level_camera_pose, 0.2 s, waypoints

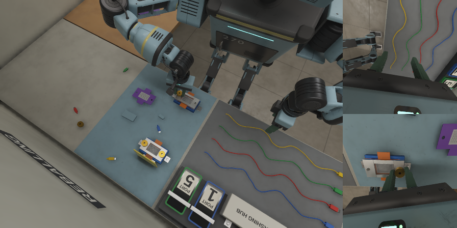R 33 760 449, 0 100 0, -96 0 29, 25. L 375 660 260, 0 100 0, -53 0 -85, 64. Base. Camera 811, -1 91 41, 100 1 0
R508690362500600500404500529025 L594665315500600500447500415064 B500500500

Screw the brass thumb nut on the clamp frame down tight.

R508690362500600500427500569013
